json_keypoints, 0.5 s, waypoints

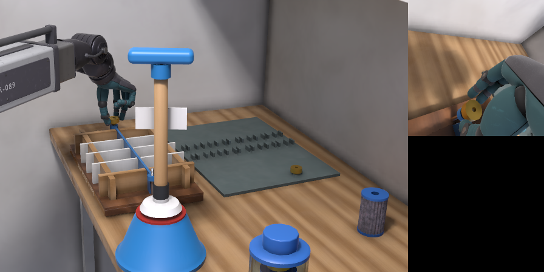R 487 464 92, 0 -1 -100, 73 68 -1, 32, tips 15 24 121, 24 71 123, 7 71 123, -8 29 74, -17 31 65. Base. Camera 179 -1125 683, 30 88 -37, 95 -32 2
{"arm": {"points": [487.6, 465.3, 211.8, 468.1, 446.2, 92.1, 506.3, 482.0, 91.6], "thumb": [15.0, 23.5, 121.4], "index": [23.8, 70.7, 122.8], "middle": [6.7, 71.1, 122.8], "ring": [-8.3, 29.3, 73.7], "little": [-17.3, 30.9, 65.0]}, "base": [0.0, 0.0, 0.000]}

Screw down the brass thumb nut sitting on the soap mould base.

{"arm": {"points": [487.4, 465.9, 212.0, 493.4, 443.5, 92.3, 481.2, 485.2, 91.8], "thumb": [15.1, 27.8, 122.4], "index": [23.8, 64.7, 123.1], "middle": [6.8, 66.0, 122.8], "ring": [-8.4, 31.1, 77.6], "little": [-17.5, 32.0, 70.8]}, "base": [-0.1, 0.0, 0.000]}
